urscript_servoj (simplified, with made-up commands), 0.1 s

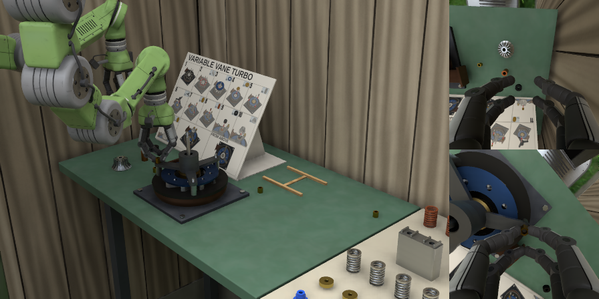R joints -33 1 30 73 131 132 30, 438 37 99, 0 0 -100, -71 71 0, 7, tips 18 -11 146, 18 12 146, -18 5 143, -18 -5 143. L joints 14 -20 80 46 131 133 28, 480 297 186, 0 0 -100, -2 100 0, 29, tips 19 23 147, 18 -22 147, -18 -23 146, -18 23 147. Torso joints 836. Base. Camera -370 -1286 773, 56 72 -40, 78 -62 -3
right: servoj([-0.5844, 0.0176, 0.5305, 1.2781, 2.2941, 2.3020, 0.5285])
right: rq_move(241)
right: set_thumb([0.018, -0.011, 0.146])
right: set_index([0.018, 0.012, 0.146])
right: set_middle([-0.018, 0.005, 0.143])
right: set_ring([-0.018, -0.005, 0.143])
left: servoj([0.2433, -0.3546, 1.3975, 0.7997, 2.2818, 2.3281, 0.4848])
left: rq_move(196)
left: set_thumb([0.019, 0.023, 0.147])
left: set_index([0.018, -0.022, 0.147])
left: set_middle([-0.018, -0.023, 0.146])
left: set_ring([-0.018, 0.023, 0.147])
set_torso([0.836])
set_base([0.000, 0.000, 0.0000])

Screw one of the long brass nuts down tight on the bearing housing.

right: servoj([-0.5803, 0.0209, 0.5150, 1.2958, 2.2972, 2.2999, 0.6395])
right: rq_move(255)
right: set_thumb([0.018, 0.013, 0.133])
right: set_index([0.018, -0.022, 0.126])
right: set_middle([-0.018, -0.022, 0.126])
right: set_ring([-0.018, 0.022, 0.126])
left: rq_move(197)
left: set_index([0.018, -0.023, 0.147])
left: set_ring([-0.018, 0.023, 0.146])
set_base([0.000, 0.000, 0.0002])
